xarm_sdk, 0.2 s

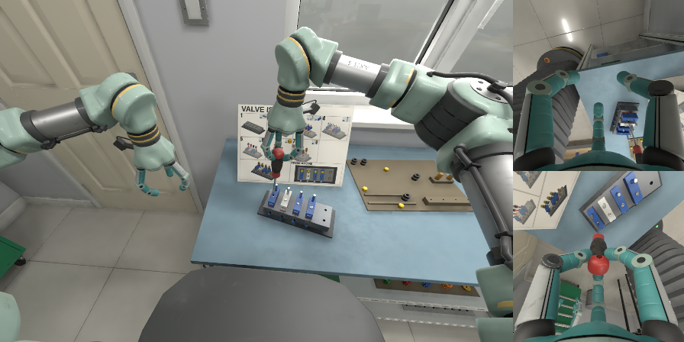R 519 -19 1035, -5 8 -100, -99 -12 4, 21, tips 0 -19 145, 17 8 146, -16 9 145. L 439 274 980, 1 0 -100, 95 32 0, 63, tips 0 39 147, 34 -20 147, -34 -20 146. Base. Head 5 46. Camera 106 8 1393, 69 6 -72, 8 -100 0
right.set_servo_cartesian([519.5, -19.0, 1034.9, 178.0, 4.9, -83.0])
right.set_gripper_position(128)
right.move_thumb(0.0, -18.8, 145.5)
right.move_index(16.9, 8.5, 145.6)
right.move_middle(-16.2, 8.5, 145.0)
left.set_servo_cartesian([439.2, 274.1, 979.8, 179.7, 0.1, 108.8])
left.set_gripper_position(376)
left.move_thumb(0.0, 39.2, 146.6)
left.move_index(34.1, -19.9, 146.9)
left.move_middle(-34.3, -19.7, 146.2)
base.move(0.0, 0.0, 0.0)
head.move(4.7, 45.7)

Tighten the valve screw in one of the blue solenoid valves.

right.set_servo_cartesian([517.5, -19.6, 1031.7, 178.0, 4.6, -117.0])
right.set_gripper_position(40)
right.move_thumb(0.0, -0.9, 136.5)
right.move_index(-1.7, -4.9, 133.6)
right.move_middle(2.3, -2.8, 133.6)
left.set_servo_cartesian([439.4, 274.3, 979.7, 179.7, 0.1, 108.8])
left.move_index(34.0, -19.9, 146.9)
left.move_middle(-34.1, -19.5, 146.1)
base.move(0.0, -0.1, 0.0)
